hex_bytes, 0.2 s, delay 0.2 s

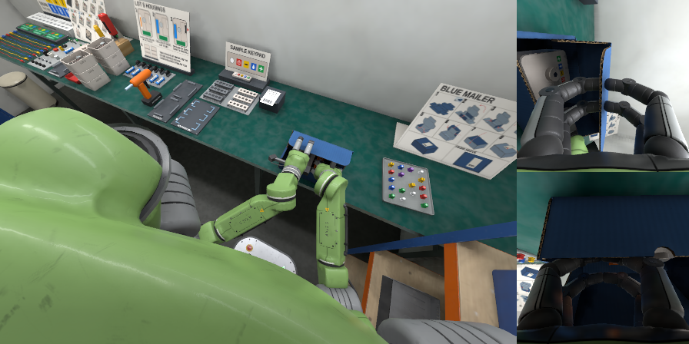R 286 637 359, 30 70 64, -91 0 42, 0, tips 19 -7 130, 18 4 131, -18 5 131, -18 -6 131. L 171 514 388, 42 23 87, 10 -97 21, 0, tips 19 8 129, 18 -7 130, -18 -7 130, -18 9 130. Base. Camera 718, 0 88 47, 100 0 0

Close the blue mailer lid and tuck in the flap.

7FF800805800800800FFF8008117F58007E87E28007E07EC80080D7F3800800800800800800FFF800800800800800800800800800800800800800800800
